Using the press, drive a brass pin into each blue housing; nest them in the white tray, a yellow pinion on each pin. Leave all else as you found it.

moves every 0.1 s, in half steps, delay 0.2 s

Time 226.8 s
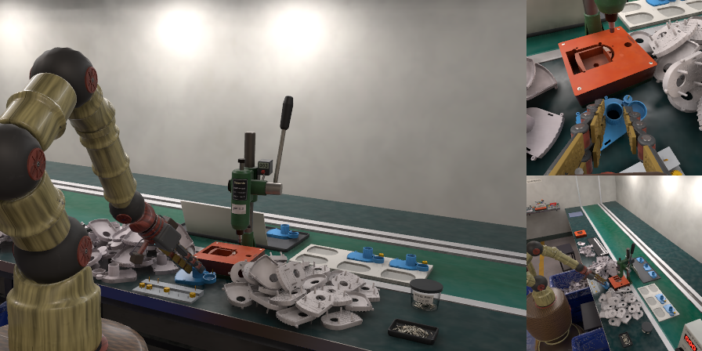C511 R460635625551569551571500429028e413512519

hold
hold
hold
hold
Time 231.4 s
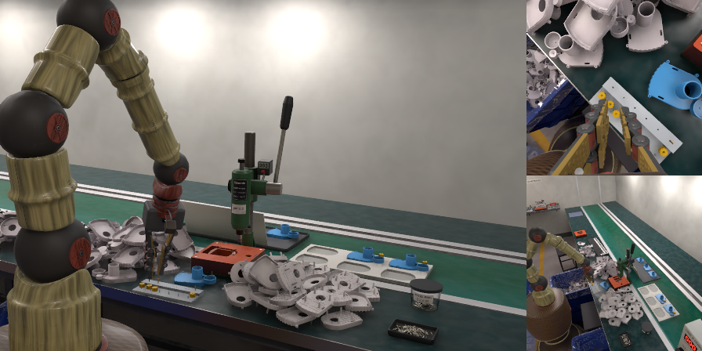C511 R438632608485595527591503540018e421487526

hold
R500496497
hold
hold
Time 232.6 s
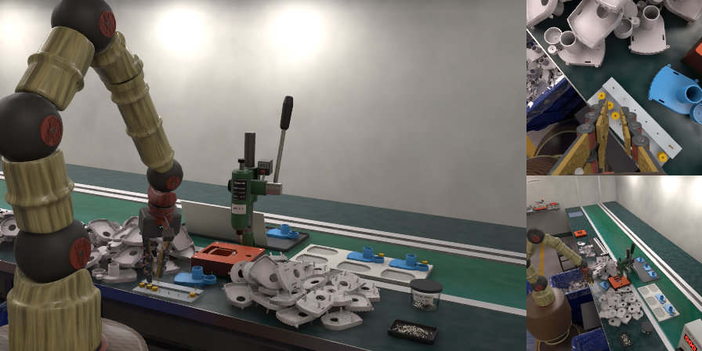C511 R438633607486595529591500542018e420488526

R500516497501486501500
R501522499500486500500
R501522499500492500500
R500520497500496500500
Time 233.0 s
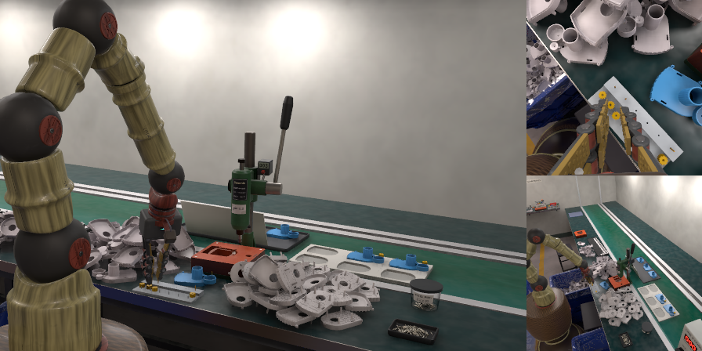C511 R438636607484594529588500548018e422490528

R500514497
R501506499
hold
hold
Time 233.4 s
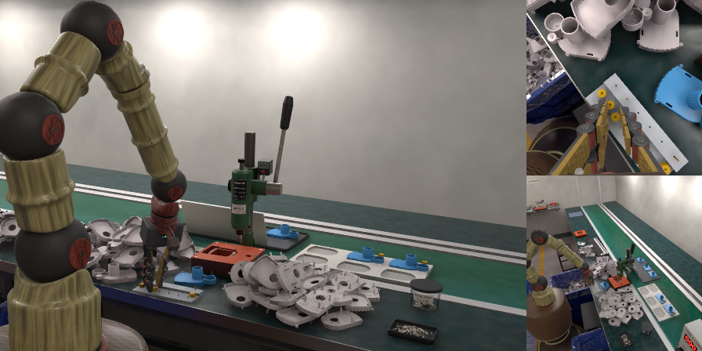C511 R438640607483595528587501550018e423492530

R500496497
hold
R500496497501500499483
hold
hold
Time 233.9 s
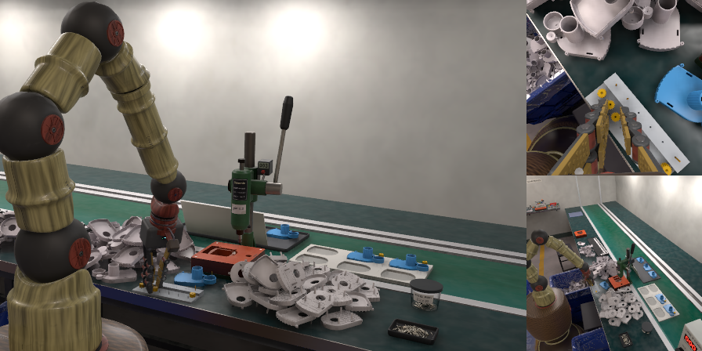C511 R438640607484595528587500550018e423491530

hold
hold
hold
hold
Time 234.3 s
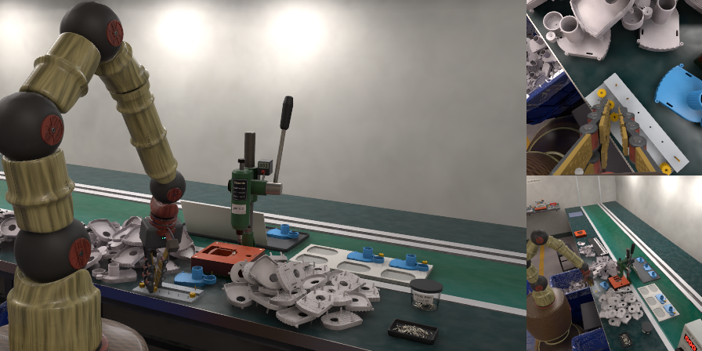C511 R438640607484594529587500550012e422491530

hold
hold
hold
R501476499
R503454500499502501500
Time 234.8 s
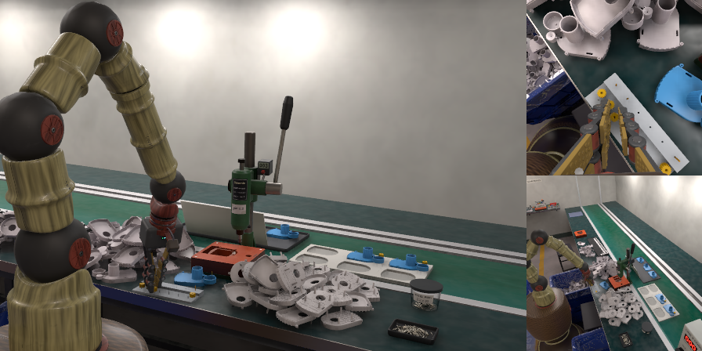C511 R438640607484594529587500550012e422491530

R511442506494520503500
R519452509489540502500
R529470517486558502500
R533486518484566501500
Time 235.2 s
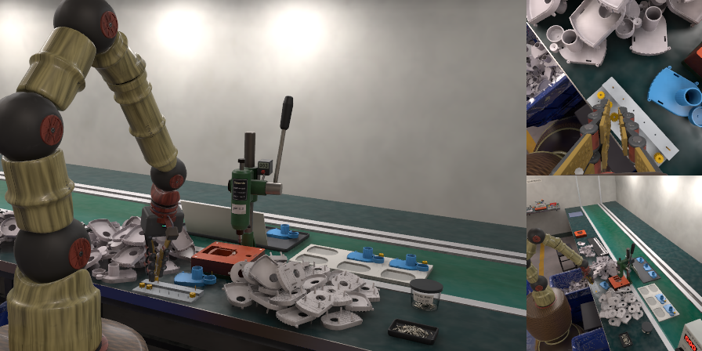C511 R440631608487595527593502538012e421487527

R536498518484570501500
R535498520487572501500
R535498520489572500500
R536496518490572498500
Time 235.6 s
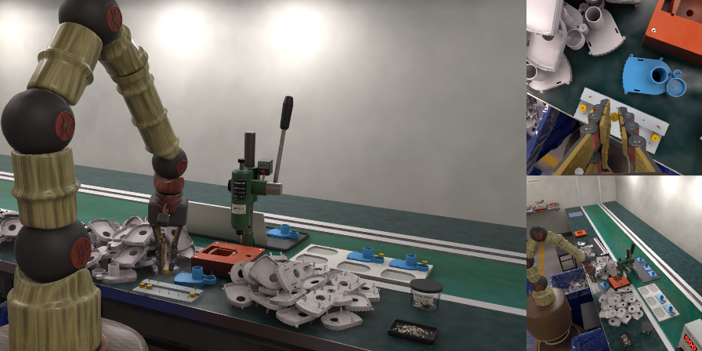C511 R447629613497598521599505491012e422485533

R536496518493572495500
R536498518493572495500
R535496520495572494500
R535496520496572493500
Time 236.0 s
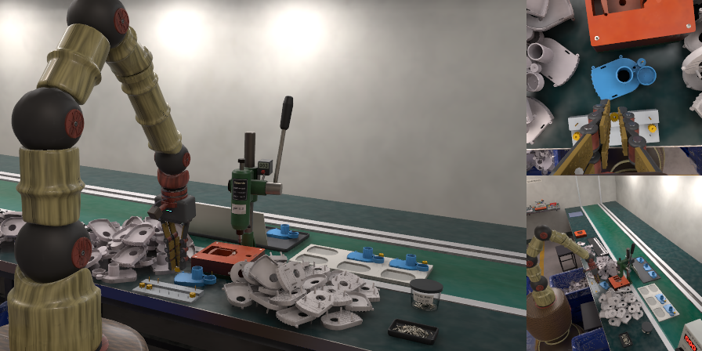C511 R454629617507599514583502444012e423486539

R535498520498572491500
R536498518499572490500
R537496520500572489500
R537496520501572486500
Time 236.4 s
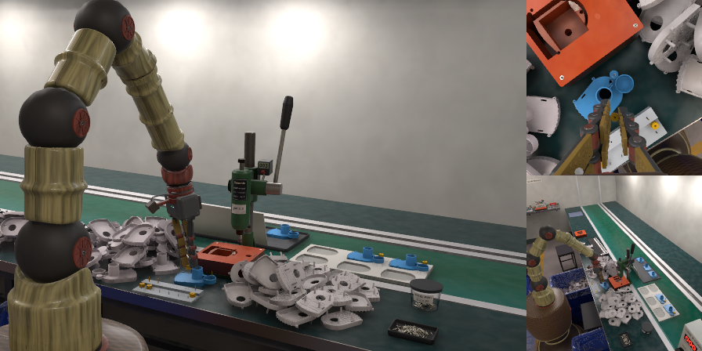C511 R461629621516599505546497411012e425489546

R536496521503572486500
R535498520505570485500
R533496518505564485500
R529498514505556485500
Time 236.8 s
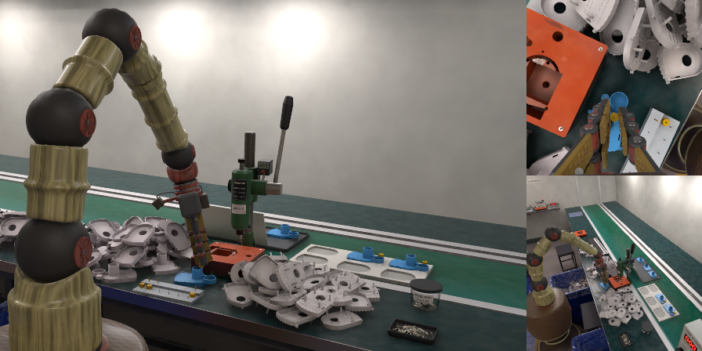C511 R469629626526596494492496400012e426494554

R521504511505542487500
R513510505503526492500
R506508500
hold
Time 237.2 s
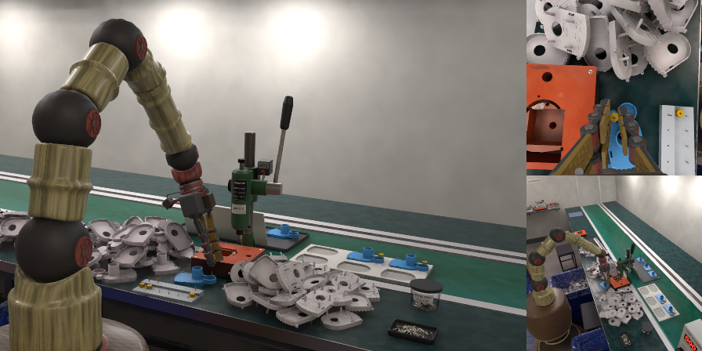C511 R473631629531594488467499406012e427498560

hold
hold
hold
R500506497
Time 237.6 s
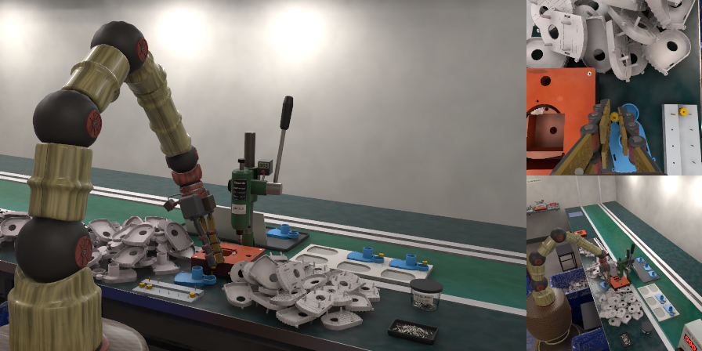C511 R473631629531594488466500406012e428498560

R500512497501500501500
R502514496
R500508497
R500506497
R500506497
